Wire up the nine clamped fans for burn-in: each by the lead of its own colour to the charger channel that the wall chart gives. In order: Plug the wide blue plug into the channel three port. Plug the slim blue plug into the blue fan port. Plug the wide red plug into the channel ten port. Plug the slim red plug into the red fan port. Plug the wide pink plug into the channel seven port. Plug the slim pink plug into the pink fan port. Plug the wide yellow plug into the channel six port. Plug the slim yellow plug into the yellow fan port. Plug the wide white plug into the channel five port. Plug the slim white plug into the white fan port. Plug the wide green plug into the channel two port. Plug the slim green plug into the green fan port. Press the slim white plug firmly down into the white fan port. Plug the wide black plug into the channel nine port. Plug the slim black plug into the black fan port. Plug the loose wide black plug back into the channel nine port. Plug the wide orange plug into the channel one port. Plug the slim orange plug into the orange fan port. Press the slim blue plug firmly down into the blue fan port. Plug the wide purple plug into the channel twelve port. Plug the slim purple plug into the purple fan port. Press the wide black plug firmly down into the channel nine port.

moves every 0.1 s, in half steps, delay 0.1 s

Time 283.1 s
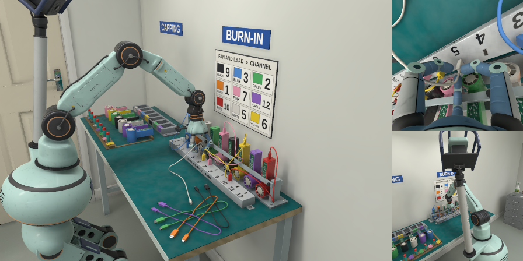C521 R500652580506599488551508586017t500484633i513508632m485509633e431540563

Rt500505500i502501500m505497500
Rt500505500m505498500
Rt500505500m505497500
R497502503t500505500m505497500
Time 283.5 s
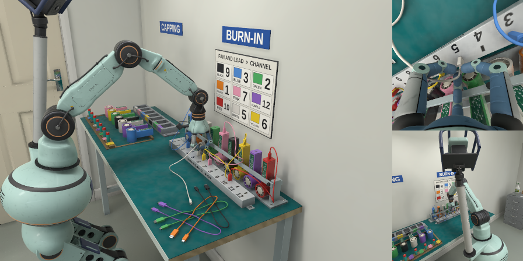C521 R501650580502600496551503586009t500490633i514508633m490506633e431539560

R495502507t500505500m505497500
R495504507t500506499m505497499
R497508506t500507499m506496499
R497512503t500502499i499499499m502498498
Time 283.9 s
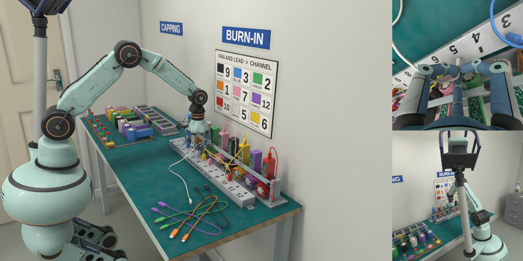C521 R500651581502600496551503586003t500495634i515508633m494504634e431539561

R499512501t500505496i494496497m507495494
R499514499t500505496i493496497m508494494
R500516497t500506496i493496496m508493494
Ri493496496m509493494
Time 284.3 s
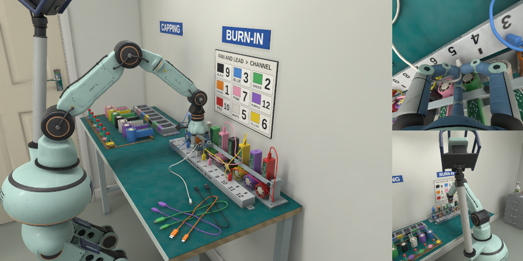C521 R500652581503600496551502586001t500496633i513507632m495505633e431540561

Rt500507496m510493493
Rt500508495i492496495m510492492
Ri491495495m511492492
hold
R500508500t500502496i494497496m506495494
R500504500t500492499i500500499m496501498
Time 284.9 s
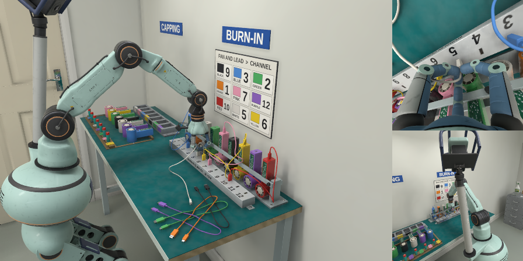C521 R500652581503600496551502586001t500496633i512507632m495505633e431540561

R500502500t500485501i504503501m489505500
R500496500t500486502i505504502m488507501
R500492500m491505501
R500490500t500497500
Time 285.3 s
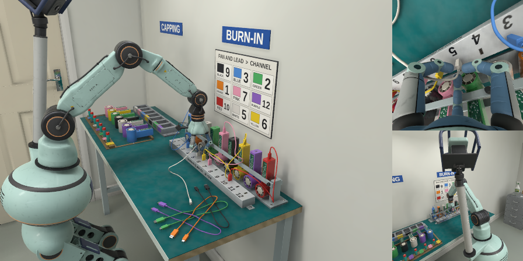C521 R500652581502600496551503586020t500482633i516509632m485509633e431540561

R496476504t500499499m499501500
R487458507500502500500
R466438501500514500500
R448430491501530499500
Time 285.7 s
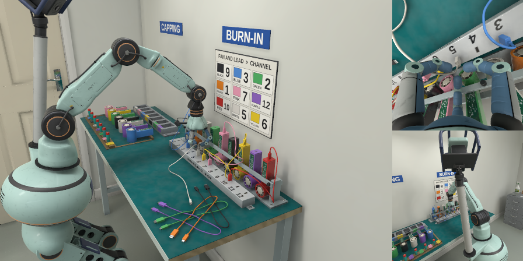C521 R498645582502600496552502585024t500480632i517510633m483510633e428537561

R442438472501548499500
R444452454503564500500
R460472442503570500500
R477484434503570500500
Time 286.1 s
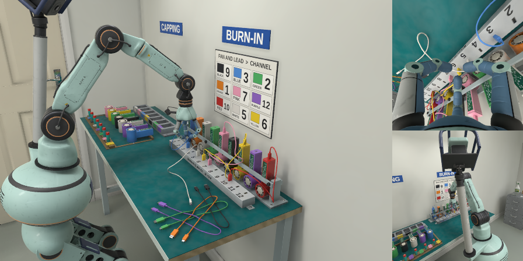C521 R486633574502600497581500558024t500480632i517510633m483510633e416525556

R492494432503570500500
R499498433501570499500
R504502436501570499500
R507504439503568500500
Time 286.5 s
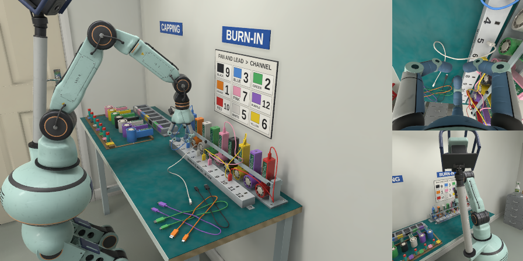C521 R484632560502600498600498509024t500480632i517510633m483510633e412521550

R505504441501568501500
R505504441500570500500
R505504441500570500500
R507504442501568499500
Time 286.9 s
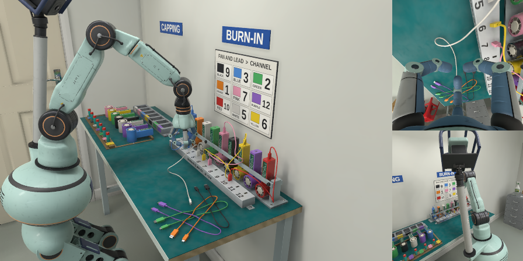C521 R485633547501600499591499458024t500480632i517510633m483510633e413521546

R507504442501568499500
R505504444501570501500
R505504444501570501500
R505504444500570500500
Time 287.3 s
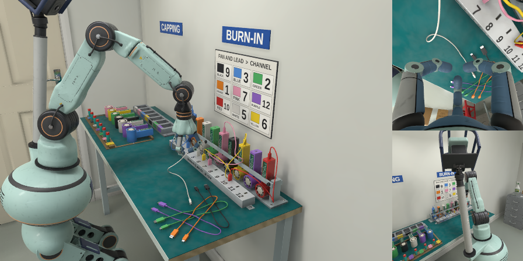C521 R486633534500600501557500418024t500480632i517510633m483510633e415521542

R505504441500570500500
R507504439501570501500
R508504438501568501500
R507506437501570501500
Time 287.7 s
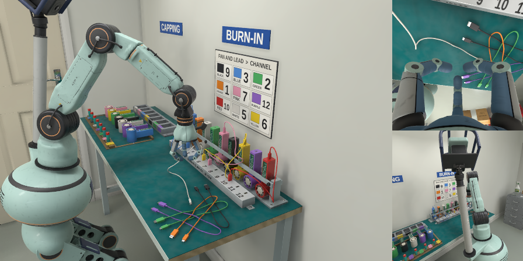C521 R488634521500600502507502400024t500480632i517510633m483510633e417523537

R506514435500570503500
R507524434500570503500
R505542438499570501500
R506556448499566501500
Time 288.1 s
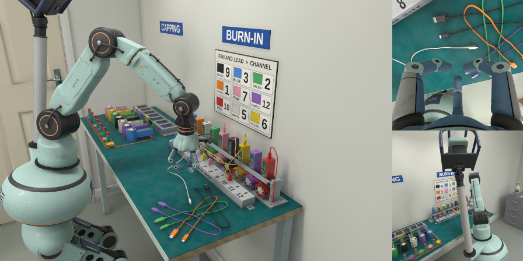C521 R489637509499600503462502408024t500480632i517510633m483510633e421526530

R503570465500560503500
R501572480500546500500
R500564492500528500500
R500548497
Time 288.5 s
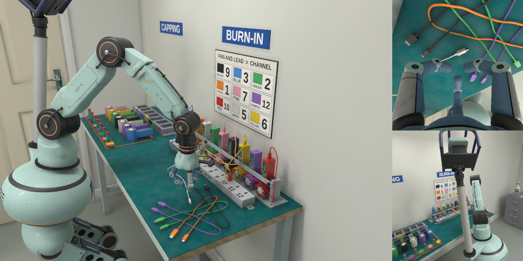C521 R490653500499600504424502435024t500480632i517510633m483510633e429533525

R500526500
hold
hold
hold
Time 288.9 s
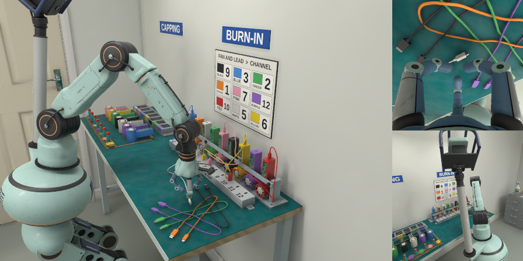C521 R490658500499600504423502436024t500480632i517510633m483510633e432536523

hold
hold
hold
hold
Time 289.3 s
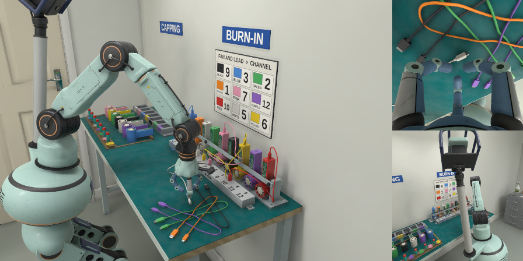C521 R490658500499600504423502436024t500480632i517510633m483510633e432536523

hold
hold
hold
hold
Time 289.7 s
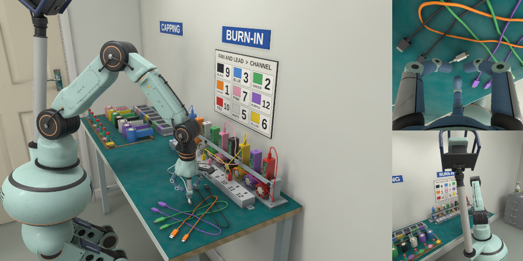C521 R490658500499600504423502436024t500480632i517510633m483510633e432536524

hold
hold
hold
hold
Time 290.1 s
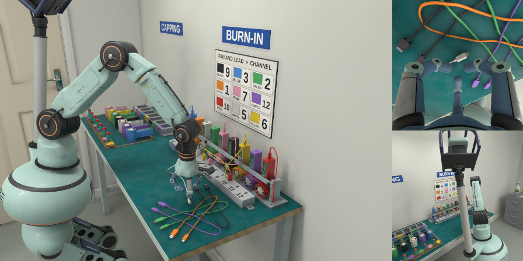C521 R490658500499600504423502436024t500480632i517510633m483510633e432536524

hold
hold
hold
hold
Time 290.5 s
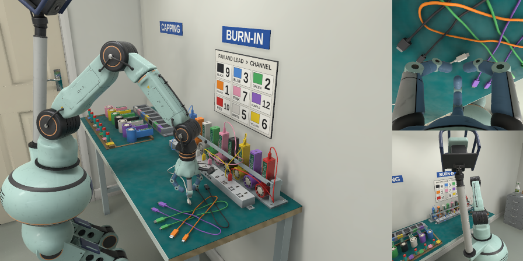C521 R490658500499600504423502436024t500480632i517510633m483510633e432536524

hold
hold
hold
hold
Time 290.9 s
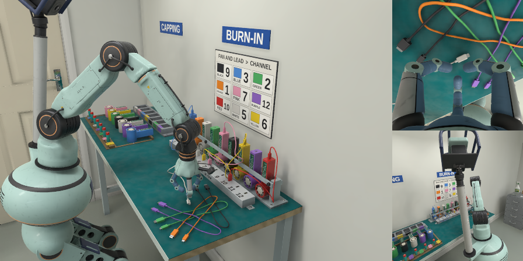C521 R490658500499600504423502436024t500480632i517510633m483510633e432536524

hold
hold
hold
hold
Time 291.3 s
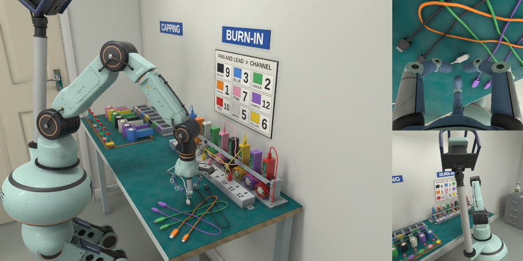C521 R490658500499600504423502436024t500480632i517510633m483510633e432536524

hold
hold
hold
hold
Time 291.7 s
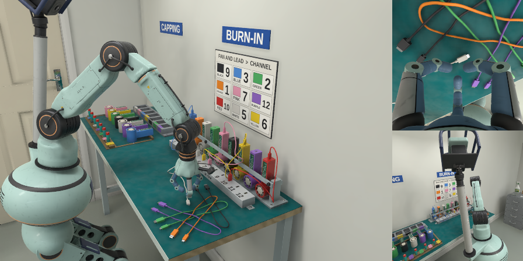C521 R490658500499600504423502436024t500480632i517510633m483510633e432536524

hold
hold
hold
hold
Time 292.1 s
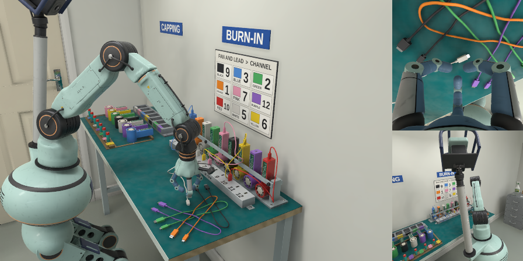C521 R490658500499600504423502436024t500480632i517510633m483510633e432536524

R506522492500506500500
R512540484500510500500
R511540485
R503528494
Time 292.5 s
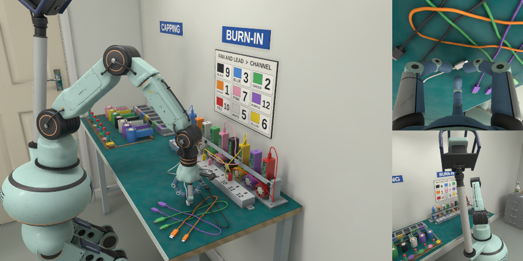C521 R491663498499600504420502439024t500480632i517510633m483510633e435539522

R499520499
R500514500499500499500
R500510500
R500510500m499500502
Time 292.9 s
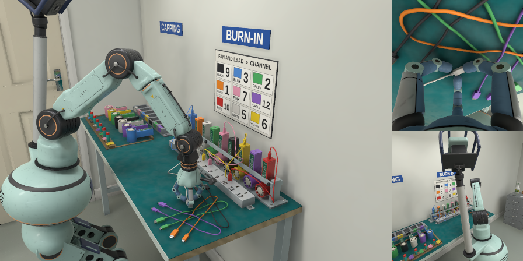C521 R491667498500600503420502440023t500480632i517510632m484509631e437542521

hold
Rm498501503
Rm498501504
hold
R500506500m497502505
R500500500
R500494500i501501501m496502505
hold
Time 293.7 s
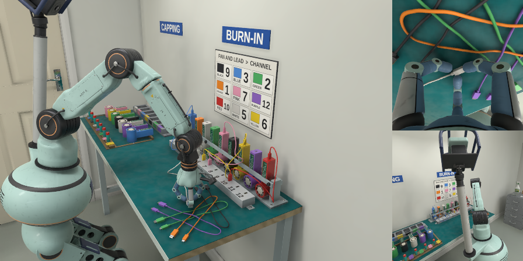C521 R491666498500600503420502440023t500480632i517510633m484509632e436542521

R500502497m497502503
R500508497
R500512497
R501512499
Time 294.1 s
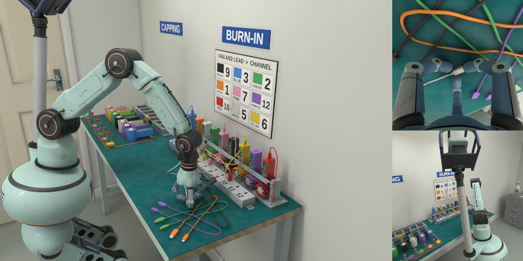C521 R491666497499600503420502440024t500480632i517510633m483509633e436542521

R501512499
Rm498503504
Rm498504504
Ri499499499
Ri499499500m498504505
Rt500505500i496497500m503501503
R501508499m504499502
R501506499t500504500i496498500
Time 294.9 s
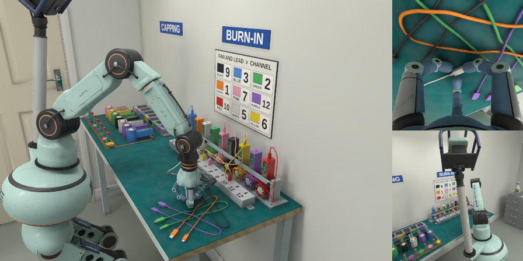C521 R491667497499600504420502440022t500481632i516509633m483509631e437542521

Rt500504500i499500500m503499502
Rt500504500m503499502
Rt500504500i501500500
Rt500504500m503499502
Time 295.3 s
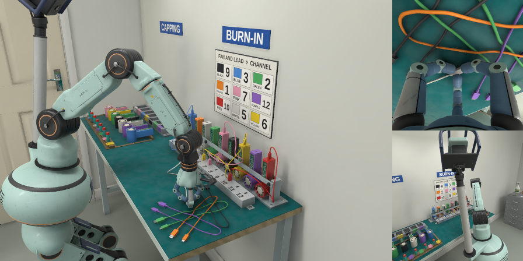C521 R491667497499600503420502440013t500487632i514508633m488507631e437542521

Rt500504500m503499502
Rt500504500m502499502
Rt500499500m502499502
Rt500499500m502498502
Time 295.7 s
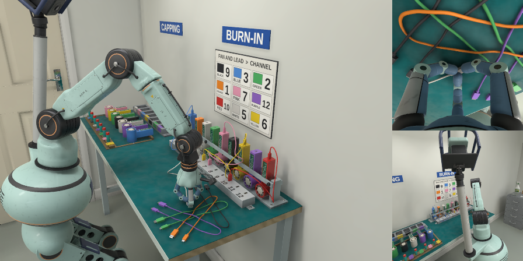C521 R491667497500600503420502440007t500492633i514508633m492505631e437542521

hold
Rm502499502
Rm502499502
Rt500502499i497499499m500500501
Rt500504497i494498497m502499499
Rt500505497i494497497m503499498
Rt500504498i496498498m502499499
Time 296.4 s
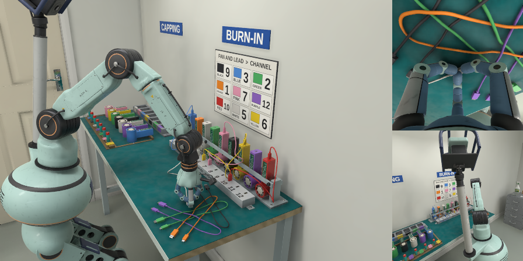C521 R492667497500600503420502440004t500491632i513508632m495503630e437542521

Rt500502499i498499499m500500501
R499504501t500502499i497498498m501499500
Rt500503498m502498499
R499496501
R499488501
R500476500t500503498i497498498m503497498
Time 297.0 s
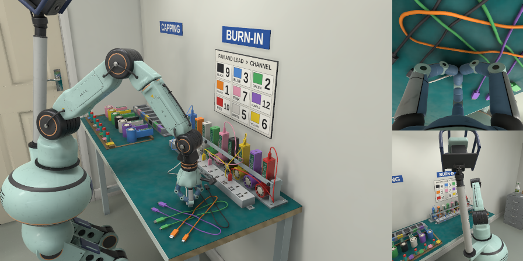C521 R491666497499600503420502440002t500492632i511506631m495504631e436542521

R500466500t500504498i497498499m504497498
R500464500t500504501i498499502m501498502
R500470500
R501482499i497499502
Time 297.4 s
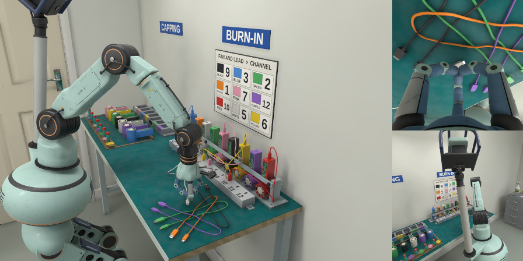C521 R491659497500600503420502440000t500493634i509505632m495504633e434538522

Ri496498500
R500500500i495497500
Rt500504497i498499498m502497498
R499500501t500505496i497498497m504497497
R487500507t500501497i500500497m500499497
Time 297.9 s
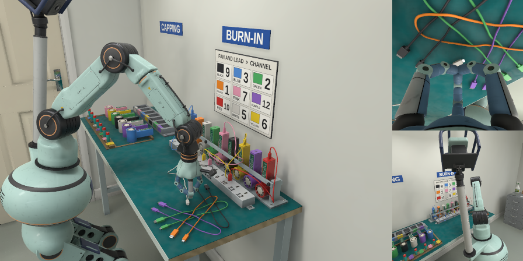C521 R491658497500600503420502440000t500493635i508504634m494504634e433537522

R478502512t500493499i505503499m494503499
R484500509t500487499i508505500m489506500
Ri508505501
Rt500494499
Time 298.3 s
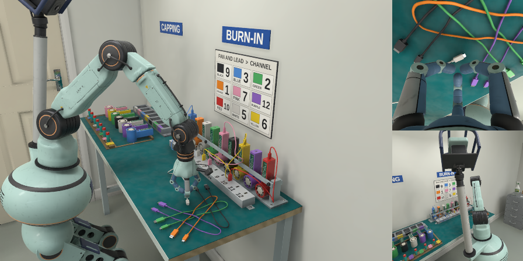C521 R488658499500600503420502440015t500484633i513508632m487508633e431536523

Rm497501500
hold
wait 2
R504522496500506500500
R509542495500510500500
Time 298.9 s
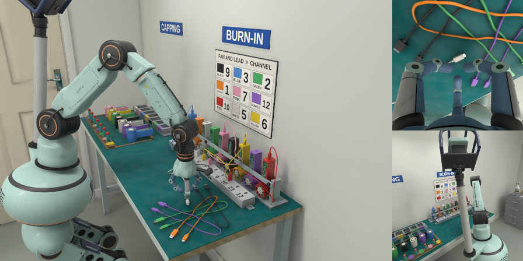C521 R488658499500600503420502440023t500481632i517510633m483510633e431536523

R507540496
R501530499
R500518500
R500514500
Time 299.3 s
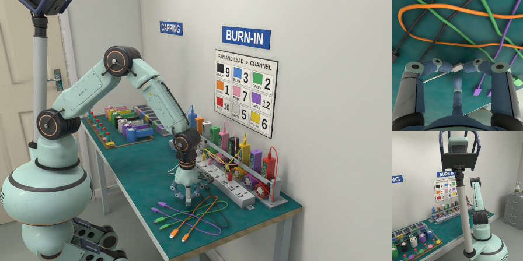C521 R490666498499600503418502443023t500481632i517510633m483510633e435540521

R500508500
R499506501
R499506501
Ri501500502
